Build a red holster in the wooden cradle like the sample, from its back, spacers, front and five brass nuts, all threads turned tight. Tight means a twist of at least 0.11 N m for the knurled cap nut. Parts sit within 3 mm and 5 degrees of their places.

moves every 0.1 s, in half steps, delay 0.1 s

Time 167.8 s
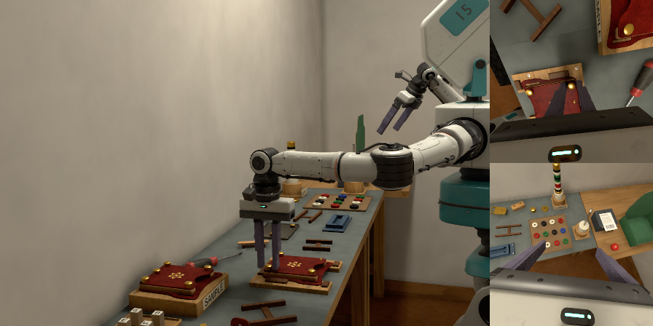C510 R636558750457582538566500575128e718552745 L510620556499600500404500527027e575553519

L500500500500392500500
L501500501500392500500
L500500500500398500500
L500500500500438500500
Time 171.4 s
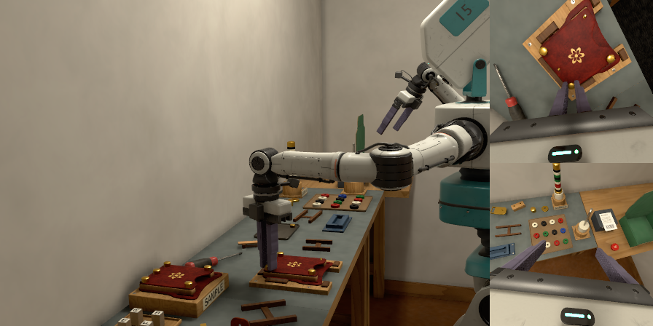C510 R636558750457582538566500575128e718552745 L510620556500600500558500418017e575553519

L500500500500608500500
L500500500500608500500
L500500500500600500500
L500500500500562500500
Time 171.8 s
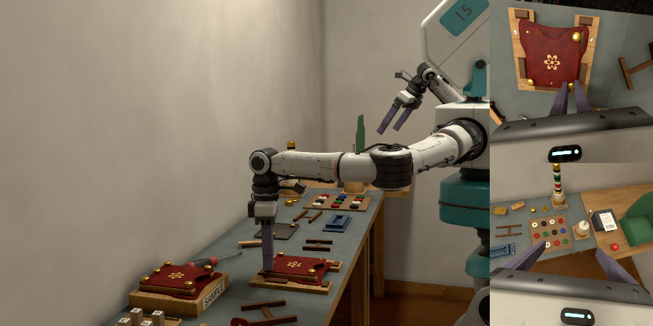C510 R636558750457582538566500575128e718552745 L510620556500600500479500402017e575553519

hold
hold
hold
L500500500500502500511
L500500500500496500500
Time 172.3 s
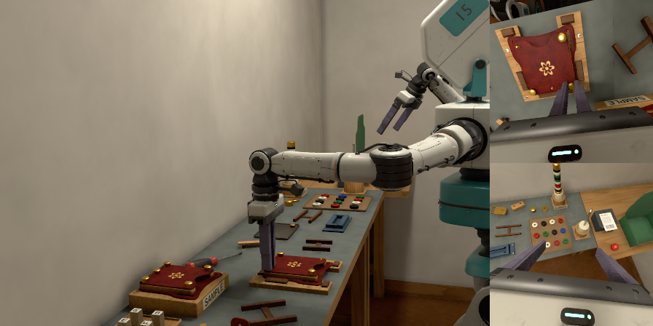C510 R636558750457582538566500575128e718552745 L510620556500600500462500407017e575553519

L500500500500458500500
L500500500500416500500
L500500500500398500500
L500500500500396500500
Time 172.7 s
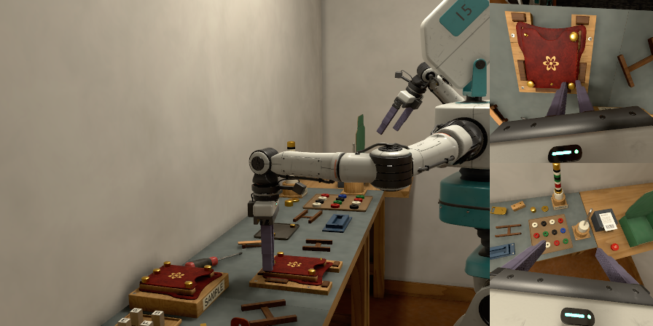C510 R636558750457582538566500575128e718552745 L510620556500600500493500400028e575553519

L500500500500396500500
L500500500500394500500
L500500500500394500500
L500500500500396500500
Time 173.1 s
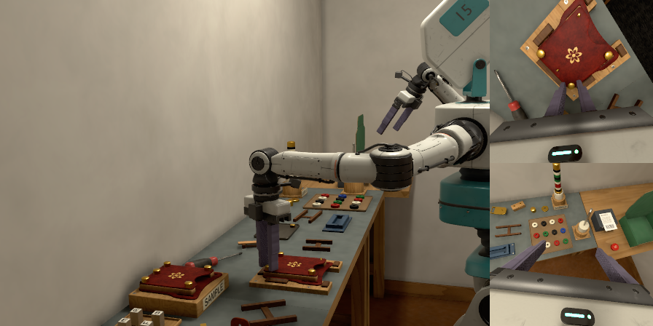C510 R636558750457582538566500575128e718552745 L510620556500600499568500426028e575553519

L500500500500396500500
L500500500500396500500
L500500500500396500500
L500500500500394500500
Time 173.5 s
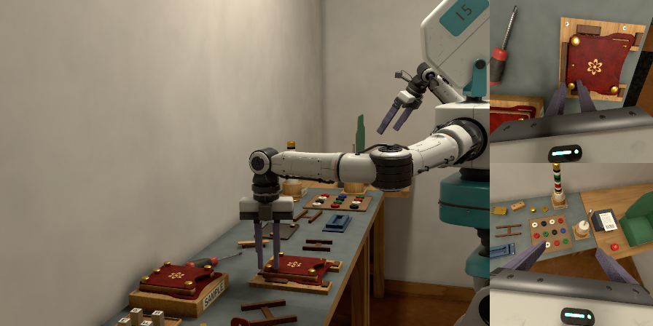C510 R636558750457582538566500575128e718552745 L510620556500600499600500498028e575553519

L500500500500394500500
L500500500500396500500
L500500500500396500500e500492497
L500500500500396500500
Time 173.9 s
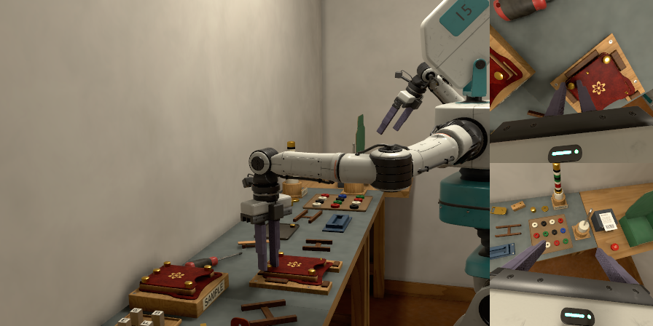C510 R636558750457582538566500575128e718552745 L510620556500600500571500571028e575554519

L500498500500396500500
L500500500500396500500
L500500500500394500500
L500500500500394500500
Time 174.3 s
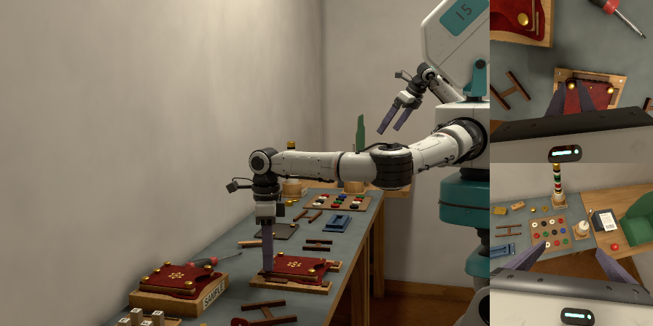C510 R636558750457582538566500575128e718552745 L510620556500600500498500600028e575553519

L501500501500396500500
L500500500500396500500
L500500500500396500500
L500500500500396500500
